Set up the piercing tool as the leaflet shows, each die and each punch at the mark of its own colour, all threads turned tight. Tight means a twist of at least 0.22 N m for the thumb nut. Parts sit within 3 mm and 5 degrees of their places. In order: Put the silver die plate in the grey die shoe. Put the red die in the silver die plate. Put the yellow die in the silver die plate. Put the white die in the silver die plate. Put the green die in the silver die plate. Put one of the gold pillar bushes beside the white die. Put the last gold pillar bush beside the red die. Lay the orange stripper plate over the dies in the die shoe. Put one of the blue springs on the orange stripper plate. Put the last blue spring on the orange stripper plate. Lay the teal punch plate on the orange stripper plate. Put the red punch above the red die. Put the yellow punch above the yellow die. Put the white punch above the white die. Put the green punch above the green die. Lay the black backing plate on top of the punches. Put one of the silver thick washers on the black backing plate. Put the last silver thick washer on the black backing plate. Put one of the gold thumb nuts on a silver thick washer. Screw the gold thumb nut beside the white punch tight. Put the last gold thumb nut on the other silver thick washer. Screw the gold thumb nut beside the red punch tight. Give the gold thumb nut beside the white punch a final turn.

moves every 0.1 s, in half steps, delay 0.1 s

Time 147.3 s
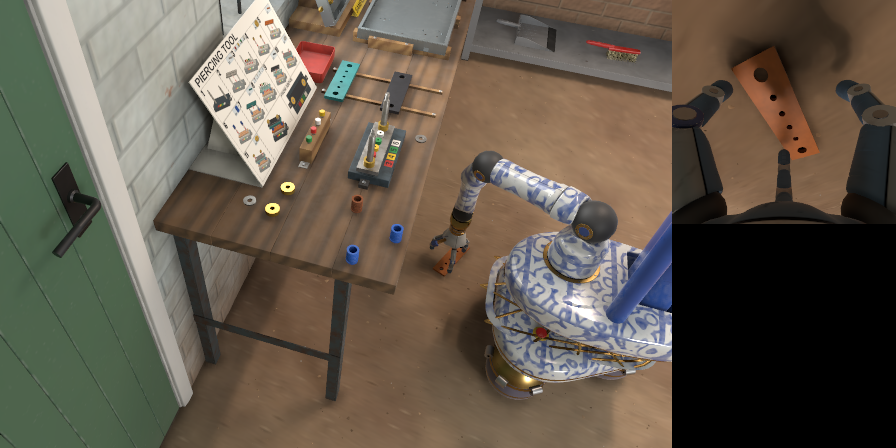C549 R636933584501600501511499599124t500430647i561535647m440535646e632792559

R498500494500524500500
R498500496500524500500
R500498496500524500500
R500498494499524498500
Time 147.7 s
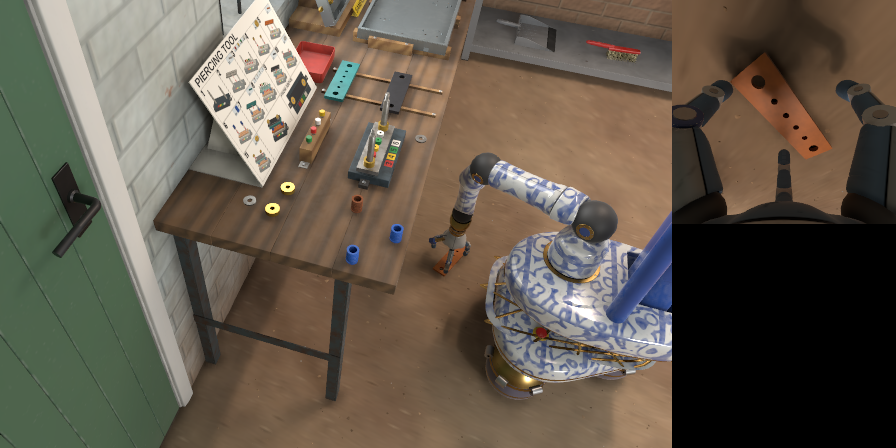C549 R636933584501600501529499596124t500430647i561535647m440535646e631793557

R498500494500524500500
R498500494500524500500
R498500494500524500500
R498500496500524500500
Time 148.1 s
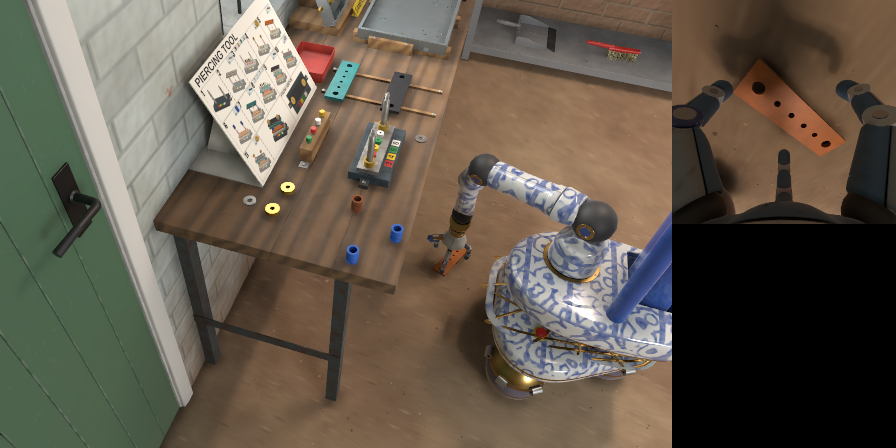C549 R636933582502600501547499588124t500430647i561535647m440535646e629793556

R500498496500524500500
R500498494500522500500
R498500496500520500500
R499500498500512500500
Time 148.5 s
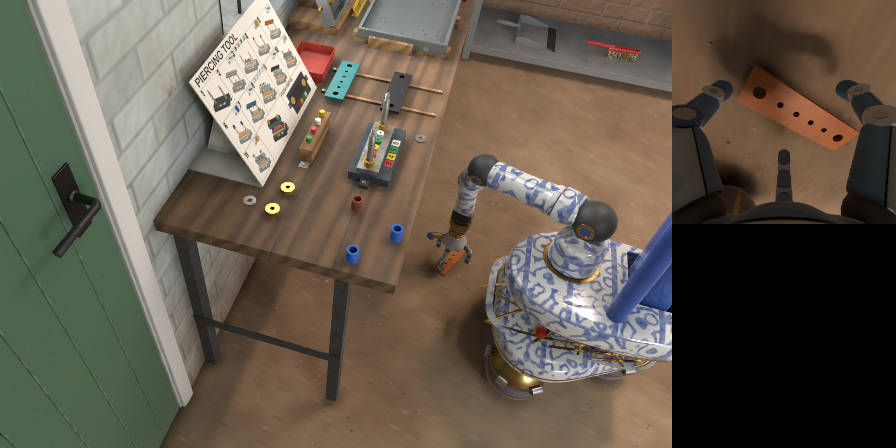C549 R635932581501600501563498577124t500430647i561535647m440535646e628792555

hold
hold
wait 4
R500502500
R500506500
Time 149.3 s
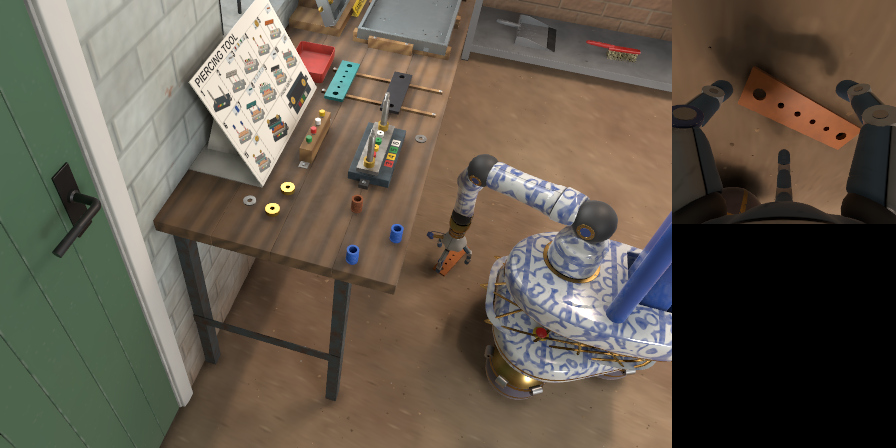C549 R635932581501600501564498576124t500430647i561535647m440535646e628792555

R500508500499502498500
R502510499
R502512499
R500510500
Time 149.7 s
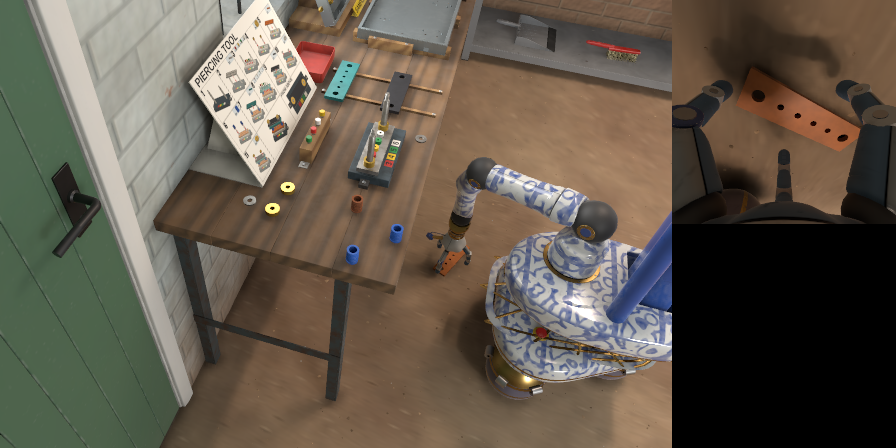C549 R636934581502600500565498576124t500430647i561535647m440535646e628795554

R500510500
R500512500
R500510500
R500508500
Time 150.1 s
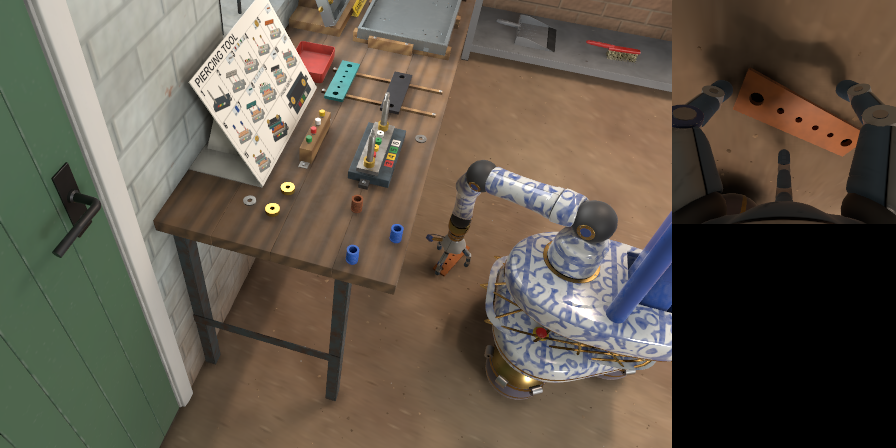C549 R636937581502600500565498576124t500430647i561535647m440535646e628797553

R500508500
R501508502
R500508500
R501500497
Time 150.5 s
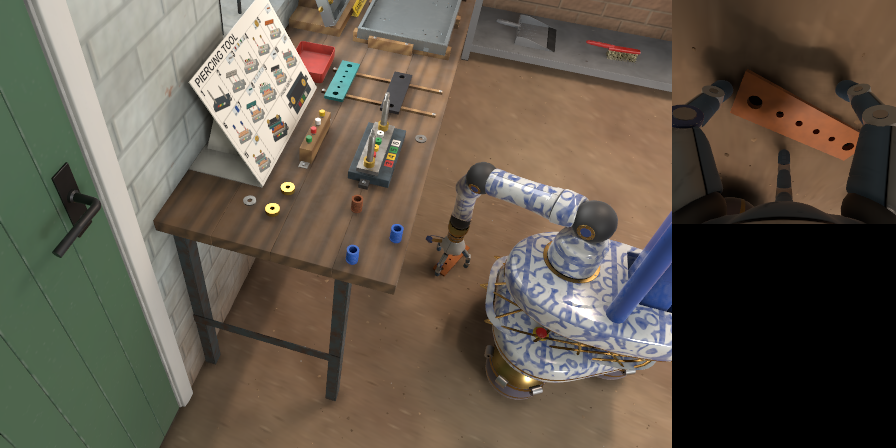C549 R636938581502600501565498576123t500430647i560535647m440535646e629799553

R501498497i501500500
hold
hold
hold
